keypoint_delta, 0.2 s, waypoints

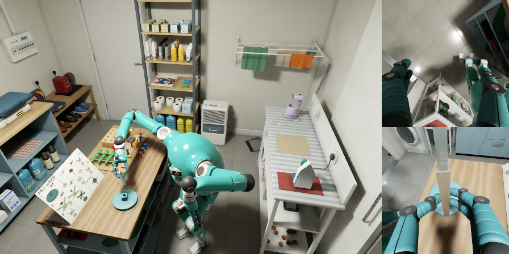R -485 1197 1128, 9 69 -72, -100 5 -8, 10, tips 0 -14 144, 12 13 146, -12 13 146. L -22 1071 731, 0 100 0, -59 0 81, 126, tips 0 75 145, 12 -74 147, -12 -74 147. Base. Camera 2201, -1 58 81, 100 2 0

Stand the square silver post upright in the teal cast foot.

R505522471494466473514464473t500518492i500486494m500486494 L500500500 B500500500
